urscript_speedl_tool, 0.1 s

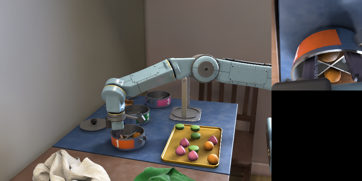R -89 536 1020, 0 100 0, -16 0 99, 37. Camera 566, -1 32 95, 100 4 0

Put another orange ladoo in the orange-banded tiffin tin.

speedl(in_tool([0.000, 0.000, -0.029, 0.00, 0.00, 0.00]), a=5)
rq_move(124)
